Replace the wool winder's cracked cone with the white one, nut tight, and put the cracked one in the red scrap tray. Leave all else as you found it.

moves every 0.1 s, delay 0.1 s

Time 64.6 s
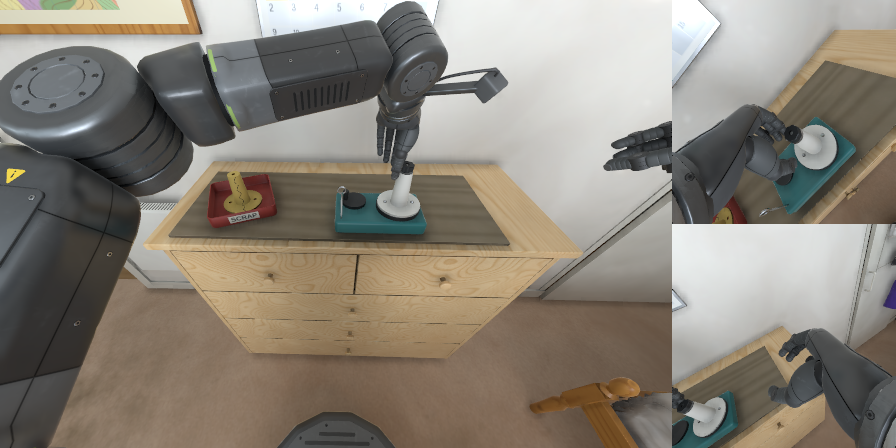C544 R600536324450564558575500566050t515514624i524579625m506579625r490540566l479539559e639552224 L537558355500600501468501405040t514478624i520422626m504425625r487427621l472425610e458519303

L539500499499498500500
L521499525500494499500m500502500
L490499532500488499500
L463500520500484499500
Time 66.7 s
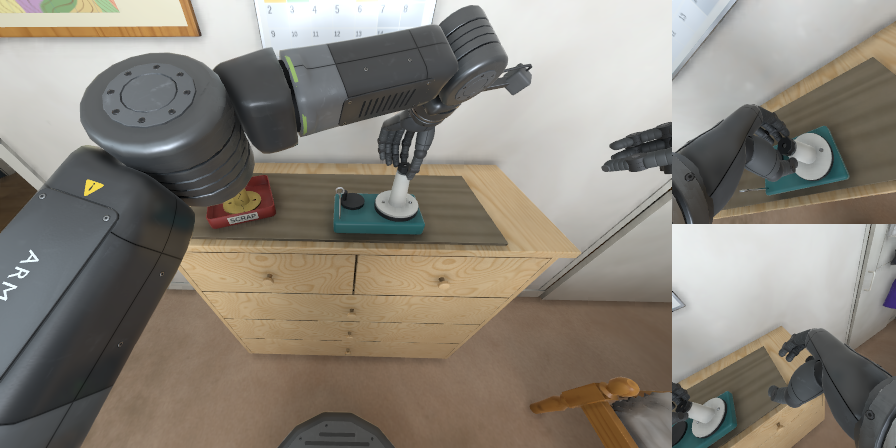C544 R599536324450564558575500566050t515514624i524579625m506579625r490540566l479539559e638552225 L537559358500600500514500401036t515479624i521428625m504428625r487427621l472425610e467520301

Lt500489500i500512500m500512500r500511500l500512500
Lt500490500i500500499m500502500r500505500l501506500
Lt501491497i499506497m500501498r500503500l501504500
Lt502479492i499513495m500504497
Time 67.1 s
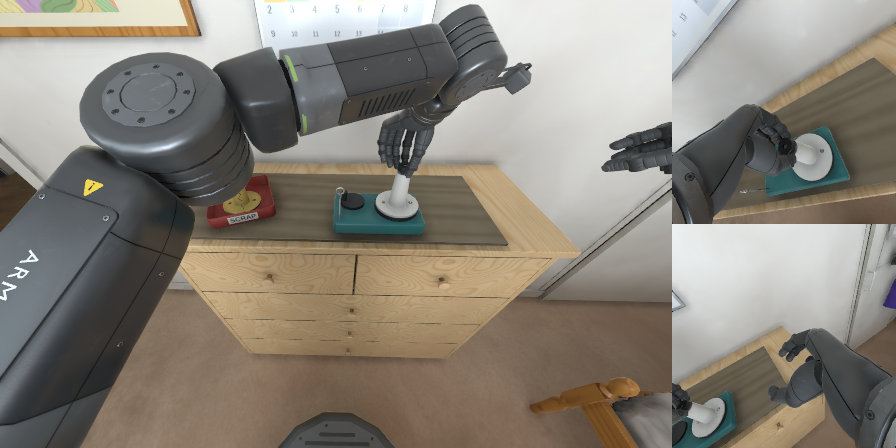C544 R599536324450564558575500566050t515514624i524579625m506579625r490540566l479539559e638552225 L537559358500600500514500401023t515471625i521433626m504435626r487438621l472436610e467520301

Lt504470486i499521493m501510495
Lt503472488m501510496
L499498500500506500500t504471488i499522493m501511496r500502500l500501500
L499498500500519500500
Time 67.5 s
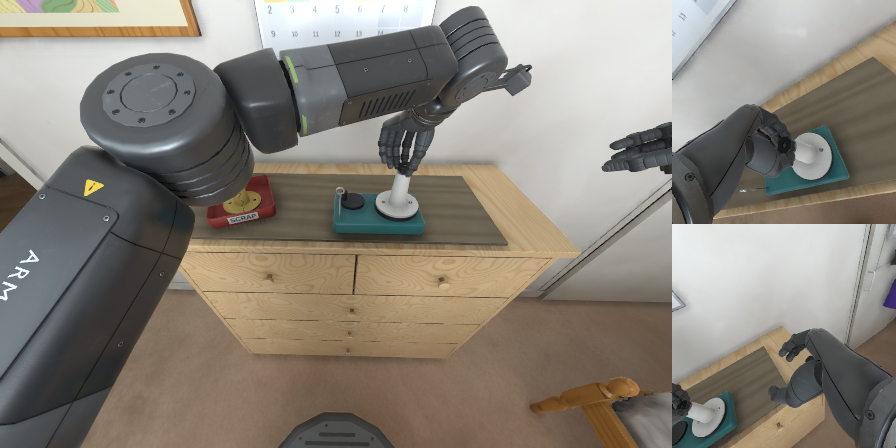C544 R599536324450564558575500566050t515514624i524579625m506579625r490540566l479539559e638552225 L537559358500600500512500401020t515469624i521433625m504435625r487440621l473438610e467520301

L498498500500531500500
L499498499500536500500m500509497
L499498499500537500500
L500498499500537499500t498471487
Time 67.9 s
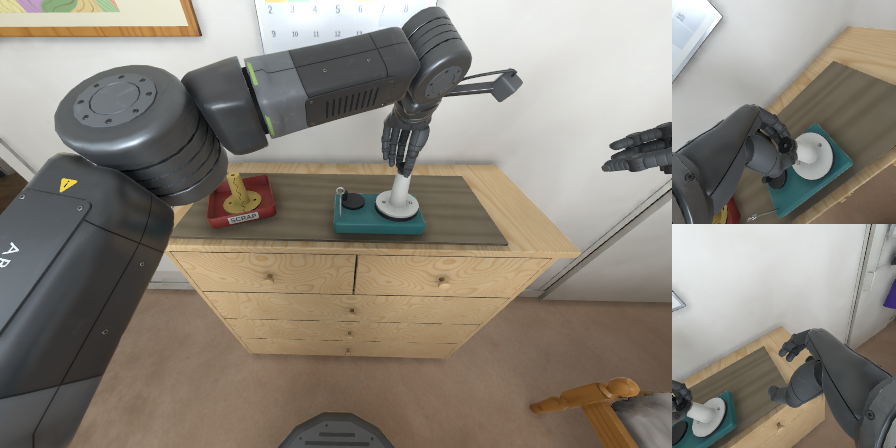C544 R599536324450564558575500566050t515514624i524579625m506579625r490540566l479539559e638552225 L537559358500600500474500404019t520469624i521433626m503437625r487441621l473439610e458522304

L500498499500536499500
L501498499500536499500
L501498499500537500500t494471488
L501498499500537500500e504514504
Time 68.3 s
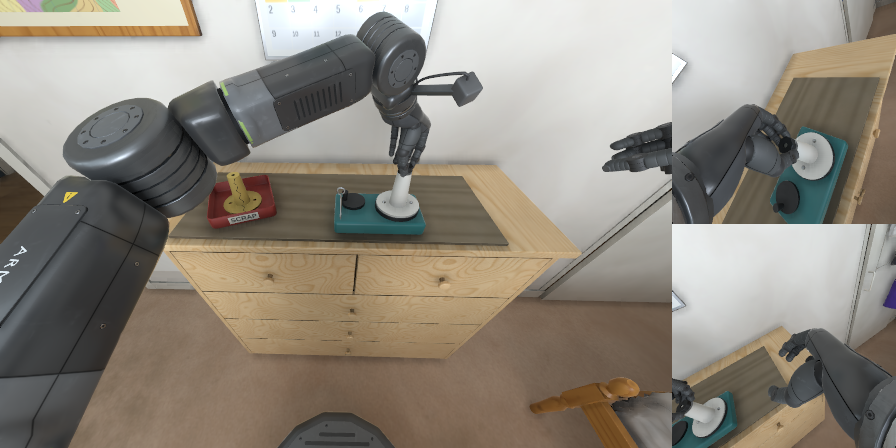C544 R599536324450564558575500566050t515514624i524579625m506579625r490540566l479539559e638552225 L537559359500600500426500432018t523469623i520434626m503438625r487441621l473439610e451531308

L501498499500533500500t490472488
L499499500500524499500e508505501
L499498499500517499500t488471487i500519493
L499498499500513500500e508496498
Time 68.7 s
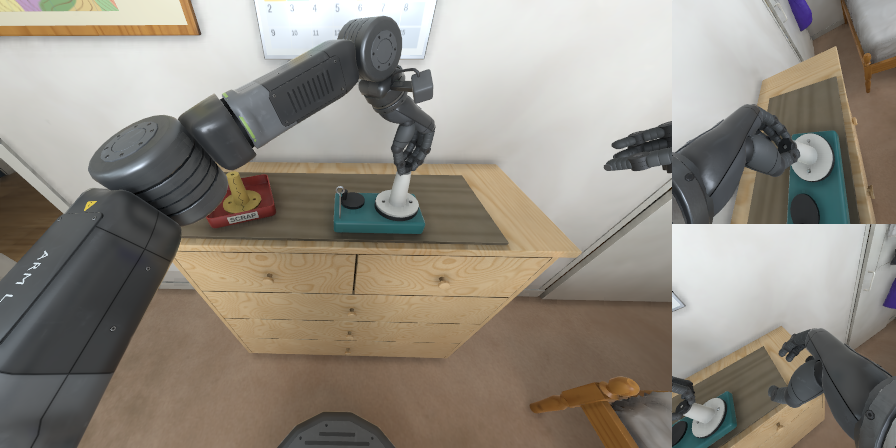C544 R599536324450564558575500566050t515514624i524579625m506579625r490540566l479539559e638552225 L537559358500600500408500460017t524469623i520436625m503439624r487441621l473439610e452533309

L500499499500513500500t486471487
L500499499500513500500t485471487e511497498
L499498499500511500500
Lt483472487m502506498
